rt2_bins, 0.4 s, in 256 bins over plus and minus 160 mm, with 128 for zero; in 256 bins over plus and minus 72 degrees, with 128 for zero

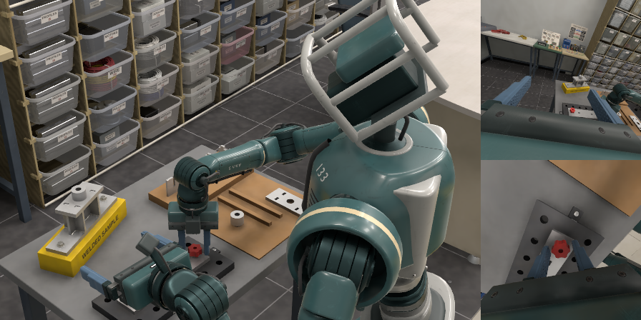R 434 -92 48, 0 0 -100, -94 -33 0, 42. L 395 318 363, 87 -46 -18, -46 -89 3, 110. Base. Camera -78 1122 1124, 27 -80 -54, -95 -31 0

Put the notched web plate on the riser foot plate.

0 135 112 151 136 125 148 157 128 128 128 128 128 128 0 128 128 128
